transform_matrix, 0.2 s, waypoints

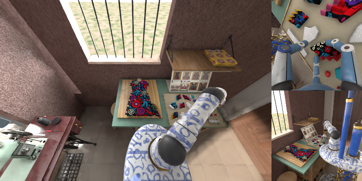R 360 -351 32, -9 53 -85, 17 -83 -53, 57, tips 0 -35 146, 33 18 147, -34 17 146. Base. Head 0 52. Camera 16 151 828, 62 0 -78, 0 -100 0
matrix: 0.981 0.173 -0.087 0.360 0.193 -0.829 0.526 -0.351 0.019 -0.532 -0.846 0.032; gripper: 0.057; thumb: 0.000 -0.035 0.146; index: 0.033 0.018 0.147; middle: -0.034 0.017 0.146
base: 0.000 0.000 0.000
head: 0.002 0.900

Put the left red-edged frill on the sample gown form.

matrix: 0.981 0.174 -0.085 0.361 0.193 -0.828 0.527 -0.351 0.021 -0.533 -0.846 0.040; gripper: 0.054; index: 0.030 0.017 0.147; middle: -0.031 0.018 0.146
head: 0.003 0.900
